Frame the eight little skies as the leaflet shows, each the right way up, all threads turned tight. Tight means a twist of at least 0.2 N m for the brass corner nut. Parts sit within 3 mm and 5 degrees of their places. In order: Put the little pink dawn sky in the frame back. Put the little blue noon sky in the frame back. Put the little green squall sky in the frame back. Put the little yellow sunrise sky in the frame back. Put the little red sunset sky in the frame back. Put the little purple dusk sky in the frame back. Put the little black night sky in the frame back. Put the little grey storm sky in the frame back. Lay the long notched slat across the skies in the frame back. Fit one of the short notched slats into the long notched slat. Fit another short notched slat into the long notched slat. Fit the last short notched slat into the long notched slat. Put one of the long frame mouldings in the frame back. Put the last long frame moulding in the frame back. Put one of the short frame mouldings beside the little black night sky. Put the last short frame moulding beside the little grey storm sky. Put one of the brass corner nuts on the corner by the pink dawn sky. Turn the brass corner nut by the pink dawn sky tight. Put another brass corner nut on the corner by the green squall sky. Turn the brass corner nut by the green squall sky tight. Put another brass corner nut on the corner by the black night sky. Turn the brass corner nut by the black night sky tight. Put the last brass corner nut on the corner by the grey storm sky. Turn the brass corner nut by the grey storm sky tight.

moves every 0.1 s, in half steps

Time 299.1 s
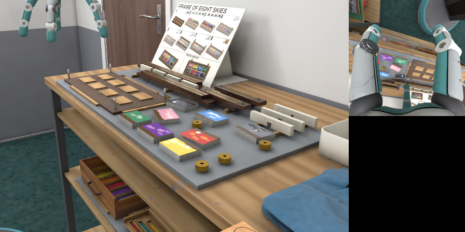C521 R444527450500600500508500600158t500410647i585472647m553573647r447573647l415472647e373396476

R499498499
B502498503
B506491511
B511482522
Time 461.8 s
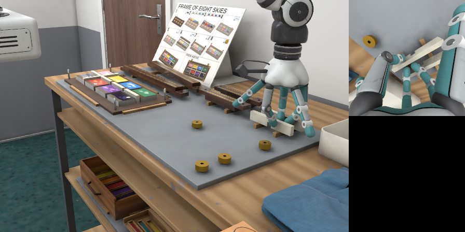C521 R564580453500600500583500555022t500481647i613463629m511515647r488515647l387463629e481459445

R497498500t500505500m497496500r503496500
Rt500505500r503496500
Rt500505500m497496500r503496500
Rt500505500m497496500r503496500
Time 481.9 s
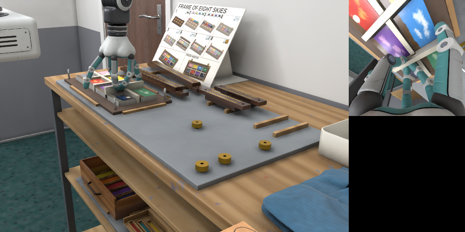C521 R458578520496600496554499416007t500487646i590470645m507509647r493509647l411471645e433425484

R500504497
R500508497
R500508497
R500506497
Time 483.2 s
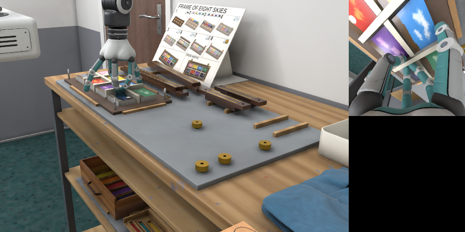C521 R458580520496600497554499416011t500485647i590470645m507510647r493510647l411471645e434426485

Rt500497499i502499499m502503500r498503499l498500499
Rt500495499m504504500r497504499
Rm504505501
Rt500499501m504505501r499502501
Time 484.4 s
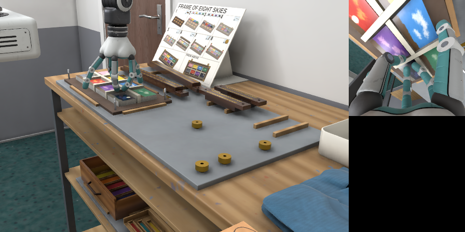C521 R458578520496600496554499416020t500483647i594469643m512516647r489514647l406470642e433425484

Ri514496490l487496492
Ri511497491l490497493
Ri507498494l492497494
R499496499i505498495
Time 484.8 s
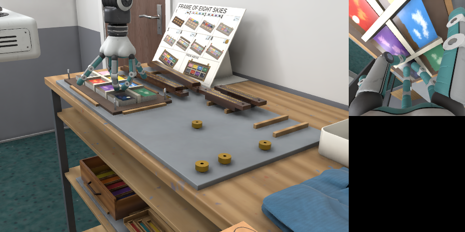C521 R458578520496600496554499416020t500482647i610465632m511515647r489514647l391465633e433425484

R499486499
R501476499t500498500i502499499m500501500r500501500l499499498
R509466508500492500500t500495500m502503500r497504500l498499498
R518460525500480500500t500492500m504506500r495507500l497499497
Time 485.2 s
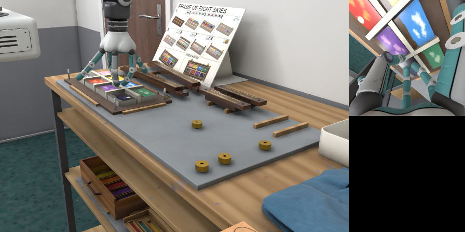C521 R459573521496600496556499417022t500481647i613463629m511516647r489515647l390464632e431422482

R538472554503462500500t500490500m506508500r494509500
R557490577503444500500
R571498595501430499500
R575498604503424497500
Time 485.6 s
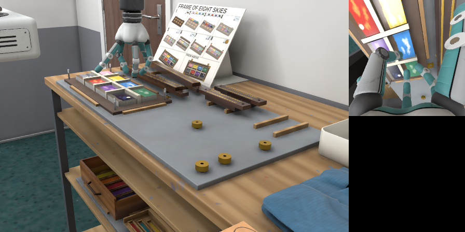C521 R470570537498600496583500445041t500471647i613463629m517523647r483523647l389464630e434428487

R574498606504422498500
R575498604504422498500
R578498604506422500500
R575500601506424500500
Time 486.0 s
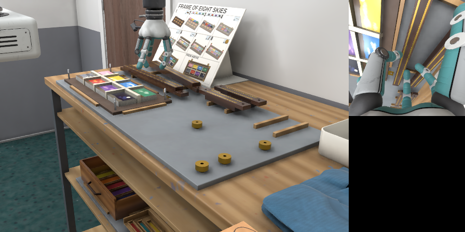C521 R487570560500600497600500500043t500471647i613463629m517524647r483524647l389464630e441442497

R568506592504434498500
R556514578503446500500
R538518551503464500500
R521516525504482498500
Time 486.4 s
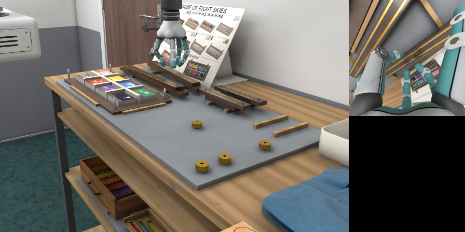C521 R499573577500600499592501540043t500471647i613463629m517524647r483524647l389464630e447460505

R507506507504494498500
hold
hold
R499498499500500500500
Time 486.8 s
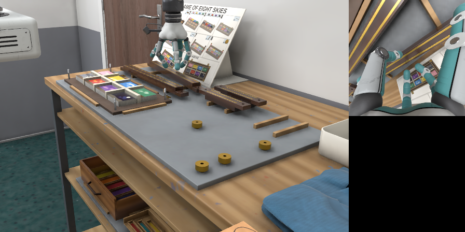C521 R500574578500600500591500542043t500471647i613463629m517524647r483524647l389464630e448462505

R499502499
R499508499500498500500
R500510497
R500508497
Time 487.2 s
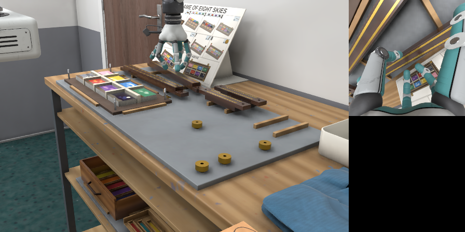C521 R500576579500600500590500543043t500471647i613463629m517524647r483524647l389464630e448464506

R500508497
R498510496
R498510496
R500508497
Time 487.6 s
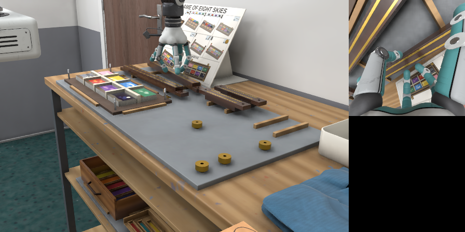C521 R500579578500600500590500543043t500471647i613463629m517524647r483524647l389464630e448465506

R499508499
R499506499
hold
hold
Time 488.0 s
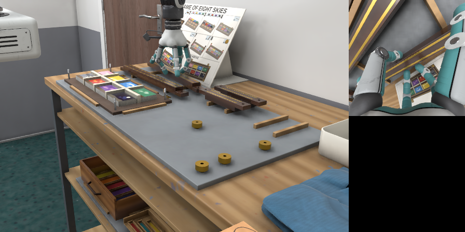C521 R500580579500600500590500543043t500471647i613463629m517524647r483524647l389464630e448466507

Rt500502500m498497500r502497500l499500499
Rt500505500m496495500r503495500
Rr503495500
Rt500505500m496495499r504495499
Rt500505500m496495500r504495500
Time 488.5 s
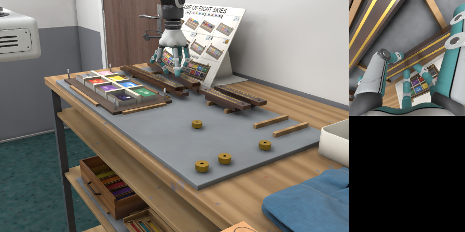C521 R500580579500600500590500543033t500475647i613463629m514519647r486519647l390464632e448466507

Rt500500499m499499500r502497500
Rt500505498i499501501m498496498r502497498
Rt500510495i495502504m496492495r504493495l501500501
Rt500515493i494502505m494490494r506491494l504501504
Ri494502505l507502505
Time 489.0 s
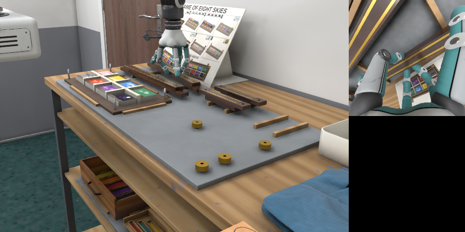C521 R500580579500600500590500543028t500476647i609465632m512517646r488518646l391464633e448466507

Ri494502505m494490495r505491495l507502506
Ri494502505r505490495l506502505
Ri494502504m495489494r504490495l506502504
Ri494502504
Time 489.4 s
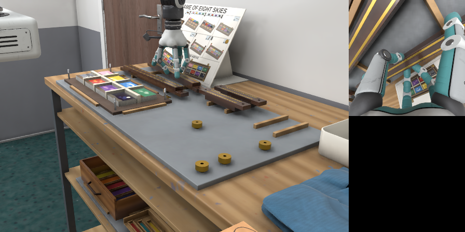C521 R500580579500600500590500543028t500477646i603467637m512518646r488518646l398467639e448466507

Ri493502504l502501501
Ri493502504m496490495
Ri493502504
hold
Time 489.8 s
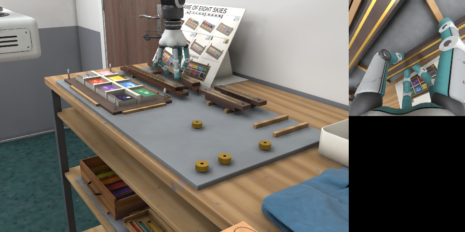C521 R500580579500600500590500543028t500477646i595469642m511517646r488517646l405469643e448466507

R498494496i495502503m496489495r504490495
hold
R500496497
hold
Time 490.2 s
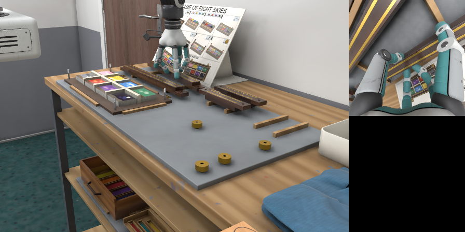C521 R500580579500600500590500543028t500476646i590471644m512517646r488517646l405469643e448466506

hold
R495490493t500514493i499500500m497489494r503490495
R487480488
R466458475500498500500
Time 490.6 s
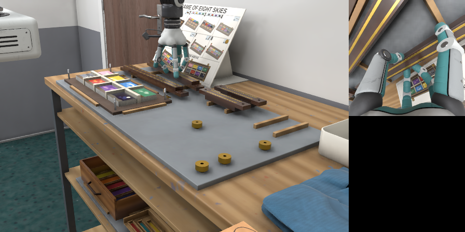C521 R499579578500600500590500543028t500476646i589471645m512517646r488517646l405469643e448463506

R440436456
R417434440500496500500
R399452429m497489495r502489496
R393474424500498500500
